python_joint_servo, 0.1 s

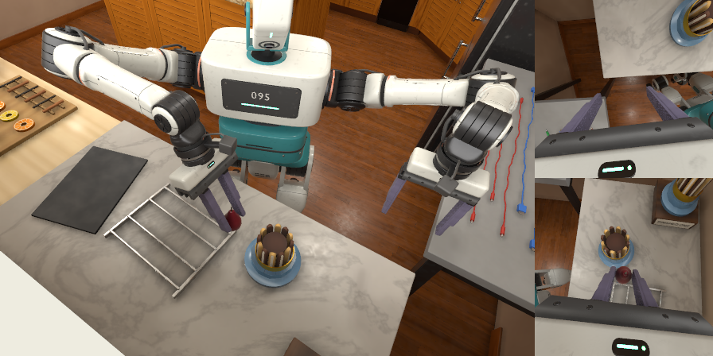R joints 124 29 -104 101 -61 63 4, 461 -6 1032, 18 38 -91, 90 -44 -1, 38. L joints 141 65 -117 99 -67 107 14, 400 380 1055, 0 0 -100, -31 -95 0, 104. Torso joints 288. Base. Camera 812 98 1618, -63 -6 -77, -15 99 5
right.servo_j([2.172, 0.506, -1.821, 1.759, -1.070, 1.108, 0.071])
right.gripper.move(0.038)
left.servo_j([2.457, 1.142, -2.036, 1.732, -1.174, 1.865, 0.247])
left.gripper.move(0.104)
torso.move(0.288)
base.move(0.000, 0.000, 0.000)

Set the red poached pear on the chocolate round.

right.servo_j([2.124, 0.339, -1.761, 1.599, -1.043, 1.109, -0.016])
right.gripper.move(0.035)
left.servo_j([2.456, 1.143, -2.037, 1.731, -1.174, 1.864, 0.245])
